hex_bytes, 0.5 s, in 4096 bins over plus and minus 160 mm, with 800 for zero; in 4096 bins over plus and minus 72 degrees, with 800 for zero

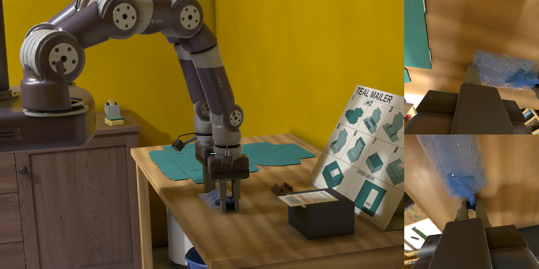R 47 525 1590, 0 100 0, 99 0 12, 21. L 0 529 1751, 0 100 0, 26 0 -96, 0. Base. Camera 1322, -1 21 98, 100 4 0

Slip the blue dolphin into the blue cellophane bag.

8CA7E8808800800800FEE800800800800800800FFF800800800
